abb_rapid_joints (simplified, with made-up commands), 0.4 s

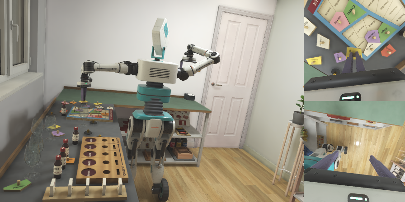R joints 17 124 12 115 -47 101 -152, 282 -373 423, 0 0 -100, 0 -100 0, 128. L joints 98 106 -112 101 -95 77 44, 275 585 94, 1 0 -100, -75 67 -1, 11. Torso joints 375. Base. Camera -1830 495 614, 94 -25 -22, -22 -97 13
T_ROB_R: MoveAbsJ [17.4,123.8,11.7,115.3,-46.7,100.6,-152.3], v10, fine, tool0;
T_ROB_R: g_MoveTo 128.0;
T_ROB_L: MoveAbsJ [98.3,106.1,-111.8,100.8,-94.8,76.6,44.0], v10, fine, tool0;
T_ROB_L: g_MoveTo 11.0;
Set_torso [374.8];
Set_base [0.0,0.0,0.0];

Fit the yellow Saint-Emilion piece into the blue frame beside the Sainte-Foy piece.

T_ROB_R: MoveAbsJ [17.5,123.7,11.6,115.4,-46.8,100.5,-152.3], v10, fine, tool0;
T_ROB_L: MoveAbsJ [97.4,109.9,-112.5,108.1,-97.4,75.8,29.4], v80, fine, tool0;
T_ROB_L: g_MoveTo 0.0;
Set_torso [375.6];
Set_base [-0.2,0.0,0.0];
